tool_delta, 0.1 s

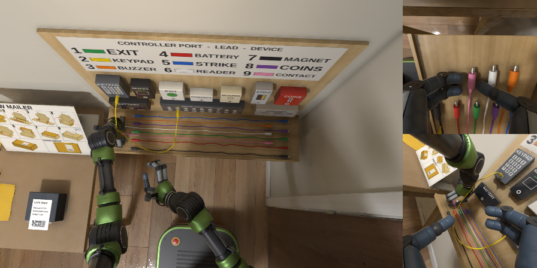R -221 1096 118, -58 21 78, 48 -69 54, 48, tips 0 -33 130, 12 32 131, -12 32 131. L -368 1268 283, 0 100 1, 14 -1 99, 20, tips 0 19 129, 12 -18 130, -12 -18 130. Base. Camera 1268, -2 98 22, 100 2 0

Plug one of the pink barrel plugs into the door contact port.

R500500500500500500501t500500500i500500500m500500500 L500499502501500500492t500496500i500504500m500505500 B500500500
